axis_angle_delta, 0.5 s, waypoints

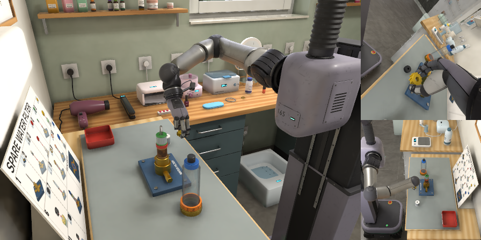R 369 -196 110, 0 0 -100, 7 100 0, 29, tips 13 17 104, 20 58 105, 5 58 105, -9 36 47. Base. Camera 652 501 533, -33 -83 -45, -93 37 -1

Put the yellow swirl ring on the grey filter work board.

position: -0.8 -0.5 -8.3; rotation: -0.65 0.49 0.58 0.3; gripper: 1.4; thumb: 0.0 1.0 -0.2; index: 0.0 -0.4 -0.1; middle: 0.0 -0.5 -0.1; ring: 0.0 0.1 -0.1
base: 0.0 0.0 0.0
